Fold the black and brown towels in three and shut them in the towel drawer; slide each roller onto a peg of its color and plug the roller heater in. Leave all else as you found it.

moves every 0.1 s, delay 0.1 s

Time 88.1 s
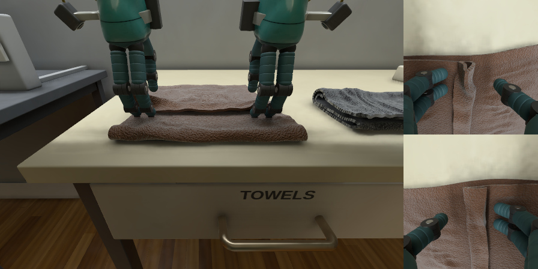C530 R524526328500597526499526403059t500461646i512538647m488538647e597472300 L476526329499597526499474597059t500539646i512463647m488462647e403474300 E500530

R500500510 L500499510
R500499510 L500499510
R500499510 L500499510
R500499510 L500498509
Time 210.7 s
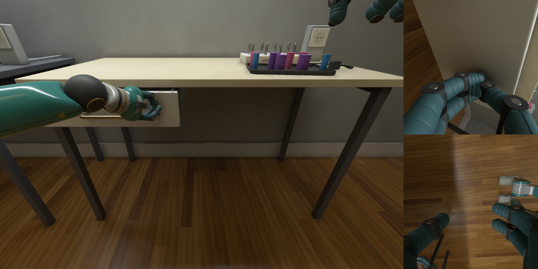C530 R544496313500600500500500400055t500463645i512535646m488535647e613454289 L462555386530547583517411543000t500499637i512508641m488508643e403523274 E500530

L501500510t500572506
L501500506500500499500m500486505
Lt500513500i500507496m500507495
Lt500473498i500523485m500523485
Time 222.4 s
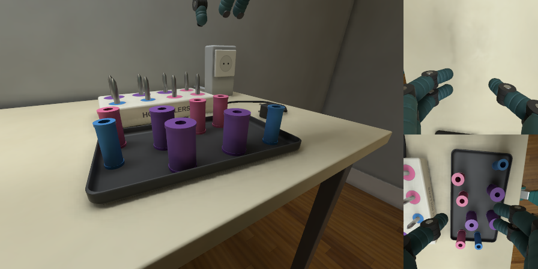C524 R502487329500600500553500415058t500462645i512537646m488537647e573450337 L394500270501600500446500584046t500532646i512469647m488469647e371462202 E468524

hold
hold
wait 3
B503505499
B508513497
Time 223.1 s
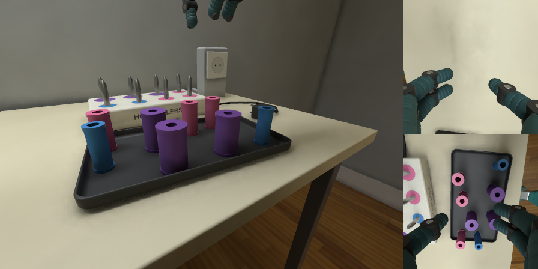C524 R501487329500600500554500416058t500462645i512537646m488537647e571450337 L394500269501600500445500584046t500532646i512469647m488469647e370462201 E467524

B511520495
B512521495
B509516496
B504508498
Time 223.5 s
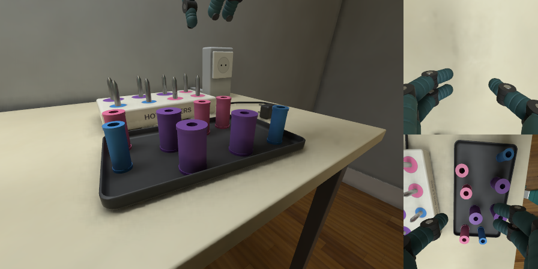C524 R501487329501600500554500416058t500462645i512537646m488537647e572450337 L394500269501600501445500584046t500532646i512469647m488469647e371462201 E467524

hold
hold
hold
hold
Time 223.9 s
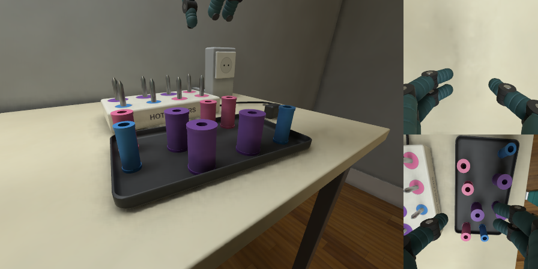C524 R501487329500600500554500416058t500462645i512537646m488537647e572450338 L394500269501600501445500584046t500532646i512469647m488469647e371462201 E467524

hold
hold
R497506496t500501500i500499500m500499500
R492512492i500500501m500499500
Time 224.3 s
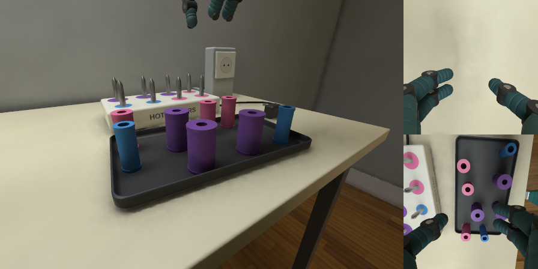C524 R501487329500600500554500416058t500462645i512537646m488537647e571451338 L394500269501600501445500584046t500532646i512469647m488469647e371462201 E467524

R487519487t500510498i500493499m500493499
R484524484t500503500i500497500m500497500
R483527482t500510499i500492499m500492499
R484528482t500514497i500488498m500488498
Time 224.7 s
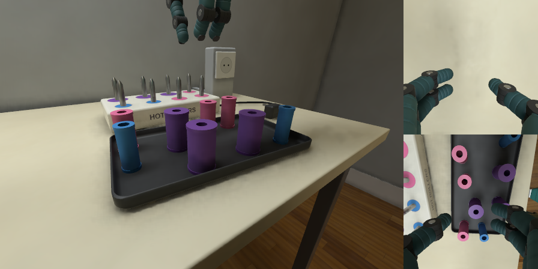C524 R496495324501600500554500416049t500467645i512533646m488533646e567454339 L394500269501600500445500584046t500532646i512469647m488469647e371462201 E467524

R487530486500500501500t500503500i500498500m500498500
R491531490t500494501i500503501m500504501
R495527494
R499520498e499507500
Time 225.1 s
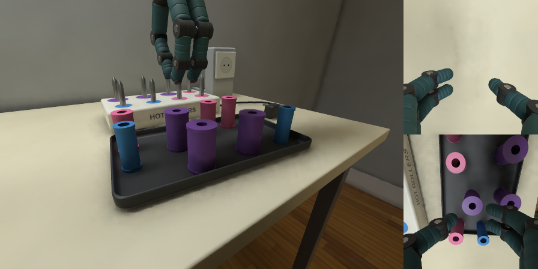C524 R490508318500600500554500416039t500473644i512528646m488528646e560460341 L394500269501600500445500584046t500532646i512469647m488469647e371462201 E467524

R500511500m500501500
hold
hold
hold
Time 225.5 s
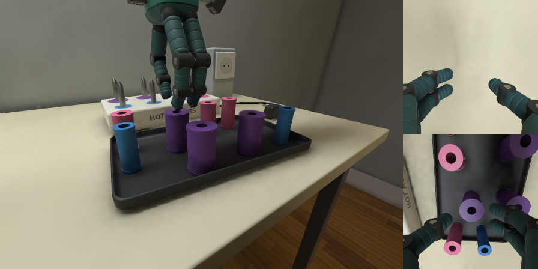C524 R490514317500600500554500416047t500467645i512531647m488532646e560463341 L394500269501600500445500584046t500532646i512469647m488469647e371462200 E467524

R500504500
R500509500
R500514500
R500517501
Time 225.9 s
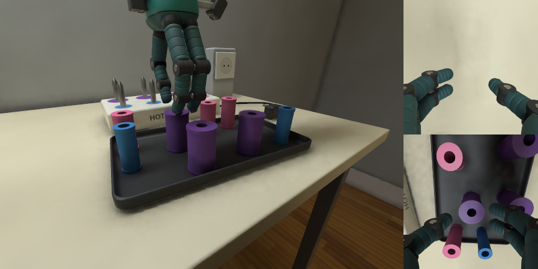C524 R490517317500600500554500416047t500467645i512531647m488532646e560465341 L394500269501600500445500584046t500532646i512469647m488469647e371462200 E467524

R500516501
R500511500
R500506500
hold
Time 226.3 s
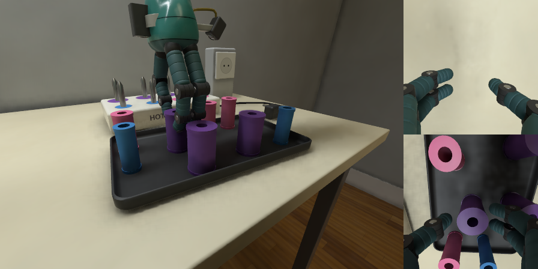C524 R490522318500600500554500416047t500467645i512531647m488532646e561468341 L394500269501600501445500584046t500532646i512469647m488469647e371462200 E467524

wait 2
Rt500504500i500495500m500495500
hold
Rt500504500i500495500
Rt500504500i500495500m500495500
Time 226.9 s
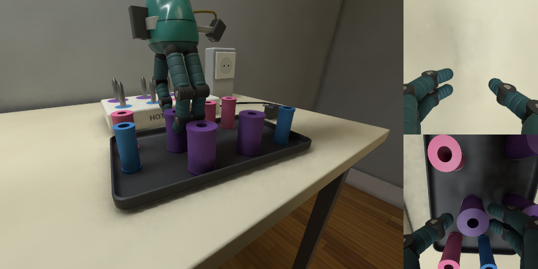C524 R490522318500600500554500416041t500470645i512528647m488528646e561468341 L394500269501600501445500584046t500532646i512469647m488469647e371462200 E467524

Rt500504500i500495500m500495500
Rt500504500i500495500
Rt500504500i500495500m500495500
Rt500499500i500499500m500495500
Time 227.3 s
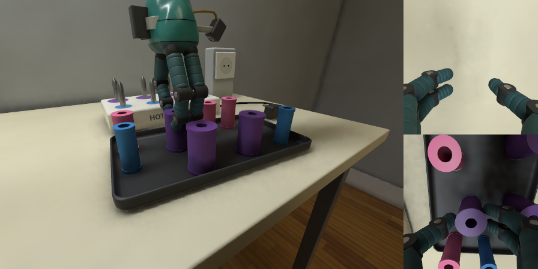C524 R490522318500600500554500416032t500474645i512523647m488524646e561468341 L394500269501600500445500584046t500532646i512469647m488469647e371462200 E467524

Rt500501500i500499500m500499500
Rt500505499i500497499m500498499
Rt500507499i500496499
hold
Ri500495499m500496499
Rm500495499
hold
Rt500506498
hold
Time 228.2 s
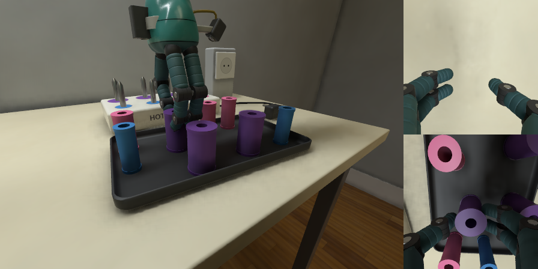C524 R490522318500600500554500416030t500475646i512522647m488522646e561468341 L394500269501600500445500584046t500532646i512469647m488469647e371462200 E467524

R500495500i500495498
R500487500i500494498
R500477500
R500468500500501499500t500507498
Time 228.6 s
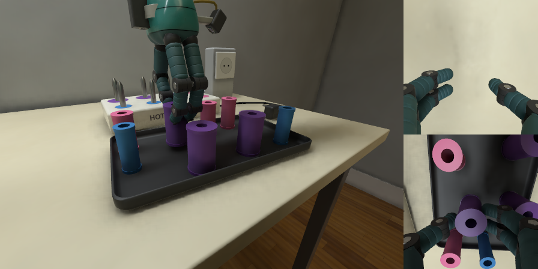C524 R490517318500600500554500416030t500475645i512522646m488522647e561465341 L394500269501600500445500584046t500532646i512469647m488469647e371462200 E467524

R497463505m500495499
R493465512
R489471520
R485479527t500508498e490490500
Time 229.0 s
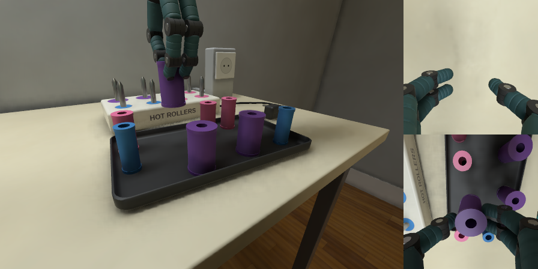C524 R487502322501600500554500416030t500475645i512522646m488522647e558459341 L394500269501600501445500584046t500532646i512469647m488469647e371462200 E467524

R482484532e487491500
R482486533e486493500
R482487533m500494498e486489499
R482489533e486486498
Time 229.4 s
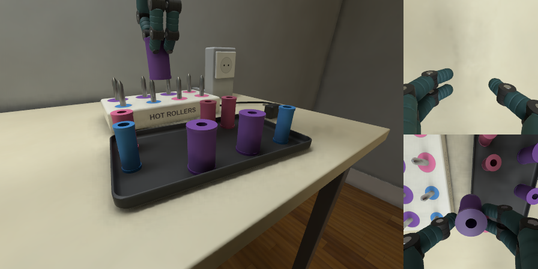C524 R479495337501600499554499416029t500476645i512522646m488522647e552454341 L394500269501600500445500584046t500532646i512469647m488469647e371462201 E467524

R481491534
R481495534
R481498535
R481499535
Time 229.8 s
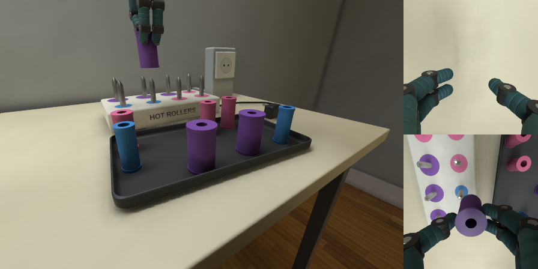C524 R471492352501600499554499416029t500475645i512522646m488522646e542452340 L394500269501600500445500584046t500532646i512469647m488469647e371462201 E467524

R481501535
R481502534
R485506528
R491512517
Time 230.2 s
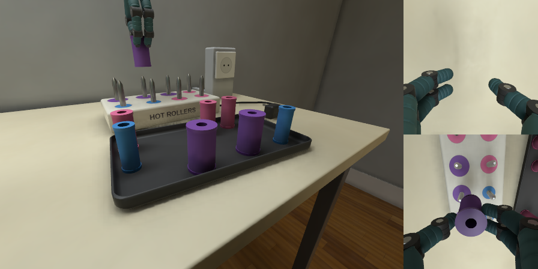C524 R463494366501600499554499416029t500475645i512522646m488522646e530453338 L394500269501600500445500584046t500532646i512469647m488469647e371462201 E467524

R496512507
hold
R500501500
hold
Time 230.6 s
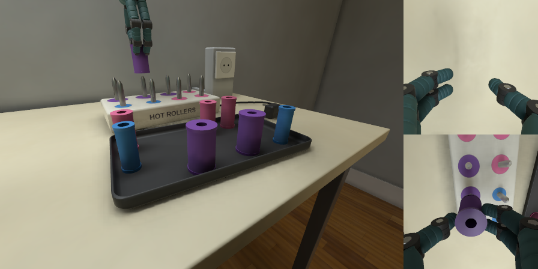C524 R462497368501600500554500416029t500475645i512522646m488522646e529455338 L394500269501600500445500584046t500532646i512469647m488469647e371462201 E467524

hold
R500501500
R500502500
R500503500
R500504500
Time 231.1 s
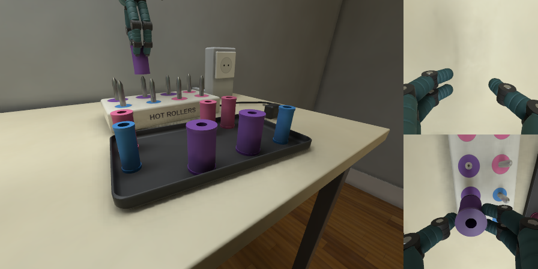C524 R462498368501600500554500416029t500475645i512522646m488522646e529455338 L394500269501600500445500584046t500532646i512469647m488469647e371462201 E467524

R500505500
R500505499
R500505499
R500505500
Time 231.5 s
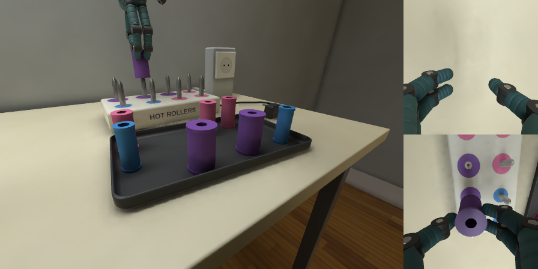C524 R462500367500600500554500416029t500475645i512522646m488522646e530456339 L394500269501600500445500584046t500532646i512469647m488469647e371462201 E467524

R500506501
R500506500
R500505500
R500505500e502499500
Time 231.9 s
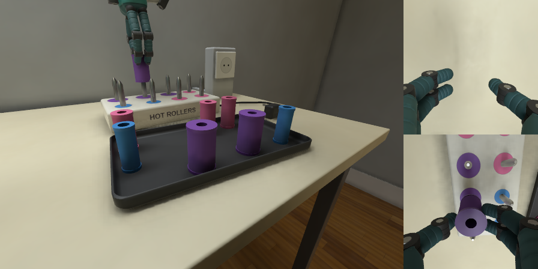C524 R462502367501600500554500416029t500475645i512522646m488522646e530457339 L394500269501600500445500584046t500532646i512469647m488469647e371462200 E467524

R500505500
R500505500
R500506500
R499505500
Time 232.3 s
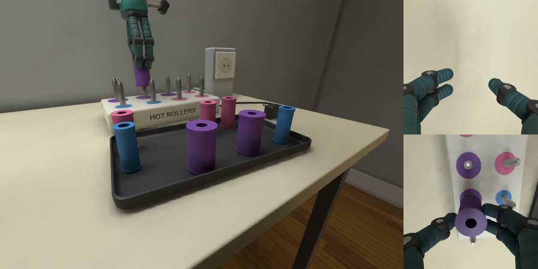C524 R462505368501600500554500416029t500475645i512522646m488522646e530458339 L394500269501600500445500584046t500532646i512469647m488469647e371462200 E467524

R499505499
R500505499
R500505500
R500506501
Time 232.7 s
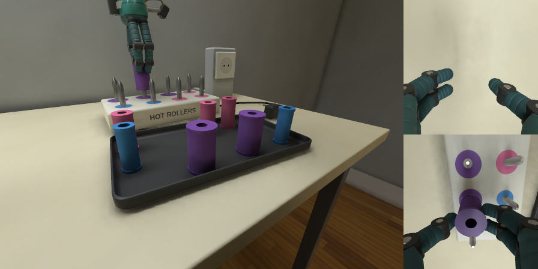C524 R462507367500600500554500416029t500475645i512522646m488522646e530459339 L394500269501600500445500584046t500532646i512469647m488469647e371462200 E467524

R500506500
R500505500
R500505500500500501500
R500506500
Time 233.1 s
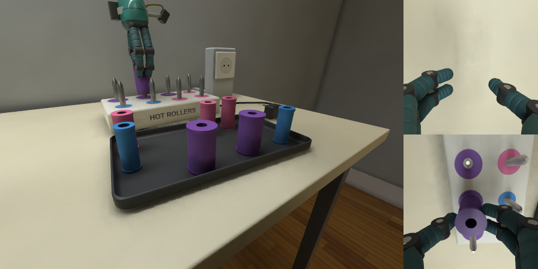C524 R462510367500600500554500416029t500475645i512522646m488522646e531461339 L394500269501600501445500584046t500532646i512469647m488469647e371462200 E467524

R500505500
R500505500
R500505500
R500504500
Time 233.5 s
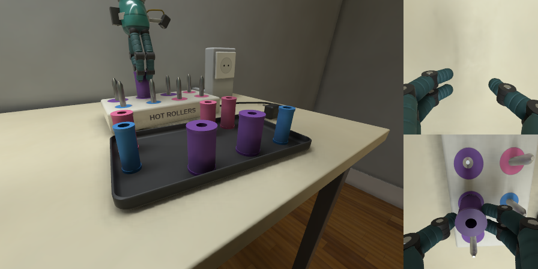C524 R462512368500600500554500416029t500476645i512522646m488522646e531462340 L394500269501600501445500584046t500532646i512469647m488469647e371462200 E467524

hold
hold
R500500500
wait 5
Rt500504499i500497500m500497500
Rt500499500i500499500m500499500
Rt500498500i500501500m500501500
Rt500497500i500503500m500503500
Rt500497500i500504500m500504500
Rt500495500i500507500m500507500
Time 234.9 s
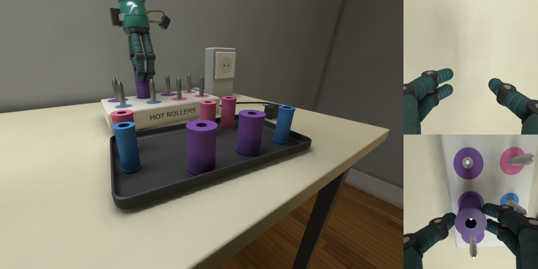C524 R462512368500600500554500416035t500472645i512525647m488525647e531462340 L394500269501600500445500584046t500532646i512469647m488469647e371462200 E467524

Rt500497500m500505500
hold
hold
hold
R500495500
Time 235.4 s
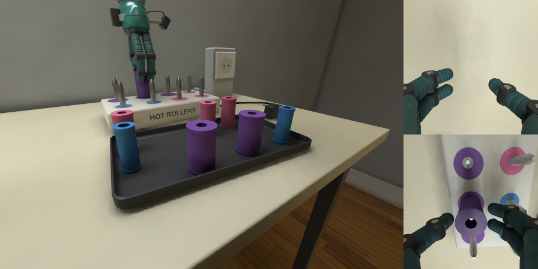C524 R462512368500600500554500416043t500469645i512530647m488530647e531462340 L394500269501600501445500584046t500532646i512469647m488469647e371462200 E467524

R500487500
R502477496
R506471489
R511475480t500499500m500501500
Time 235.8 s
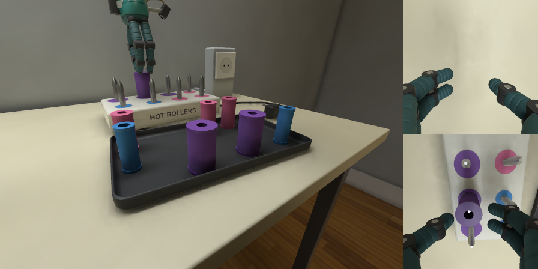C524 R463503365500600500554501416043t500469645i512530647m488530647e533458340 L394500269501600500445500584046t500532646i512469647m488469647e371462200 E467524

R517489470
R521499465
R522502464e529499503
R521501463i500501500e527496501
